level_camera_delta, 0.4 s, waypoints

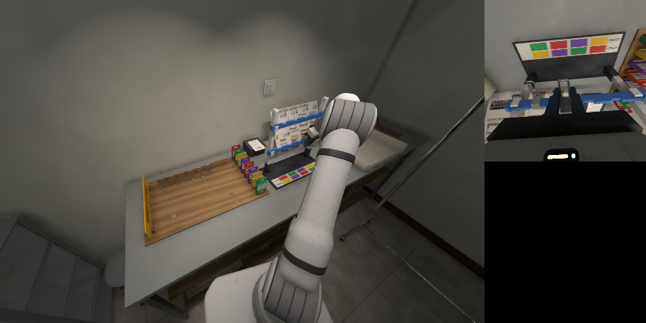R 351 505 716, -17 94 29, -88 -1 -48, 19. Base. Head -14 41. Camera 715, 0 66 75, 100 0 0

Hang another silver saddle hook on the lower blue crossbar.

R496516533501500499481 B500500500 E500500
